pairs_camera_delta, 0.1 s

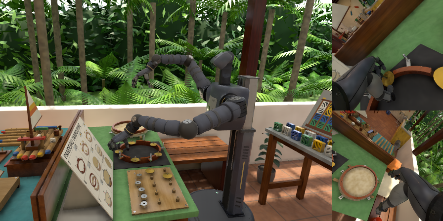R -179 -179 1611, -4 96 26, -98 1 -17, 96, tips 15 -12 123, 21 106 124, 4 106 125, -13 107 122, -28 104 102. L -273 236 1264, -6 97 25, 99 4 11, 32, tips 16 -14 108, 16 -79 109, 7 -44 73, -10 -41 64, -21 -39 58. Base. Camera 581, 4 -96 -26

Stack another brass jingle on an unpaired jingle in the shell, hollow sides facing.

L: position x=+1 y=-14 z=-4 grip=-1 thumb thumb_x=+0 thumb_y=+0 thumb_z=+0 index index_x=+0 index_y=+0 index_z=+0 middle middle_x=+0 middle_y=+0 middle_z=+1 ring ring_x=+0 ring_y=+0 ring_z=+1 little little_x=+0 little_y=+0 little_z=+1 | base forward=+0 left=+0 turn_left=+0.0
